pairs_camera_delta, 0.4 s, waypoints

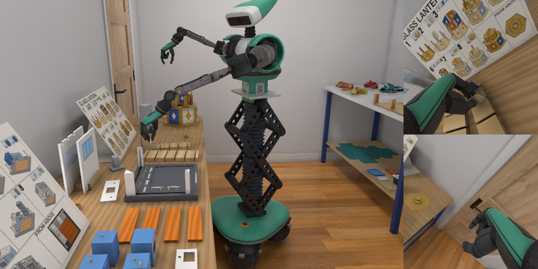R -230 -486 2176, 2 96 29, -99 6 -13, 19, tips 15 24 124, 15 71 125, 6 43 74, -10 40 66, -22 39 59. L -236 16 1500, 3 95 30, 99 -7 10, 0, tips 15 -41 125, 24 -55 125, 7 -54 126, -10 -40 63, -21 -40 57. Base. Camera 513, -2 -96 -30

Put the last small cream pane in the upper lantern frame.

R: position x=+0 y=+0 z=+0 rotation rx=-0.1 ry=-0.7 rz=+0.0 grip=-1 thumb thumb_x=-1 thumb_y=-1 thumb_z=+0 index index_x=+0 index_y=+0 index_z=+0 middle middle_x=+0 middle_y=+0 middle_z=+0 ring ring_x=+0 ring_y=-1 ring_z=+1 little little_x=+0 little_y=+0 little_z=+0 | L: position x=-2 y=-50 z=-16 rotation rx=+0.0 ry=+0.0 rz=+0.1 thumb thumb_x=+2 thumb_y=-21 thumb_z=-9 index index_x=-2 index_y=+10 index_z=-4 middle middle_x=-1 middle_y=+12 middle_z=-6 ring ring_x=+0 ring_y=+0 ring_z=-4 little little_x=+1 little_y=-1 little_z=-3 | base forward=+0 left=+0 turn_left=+0.0
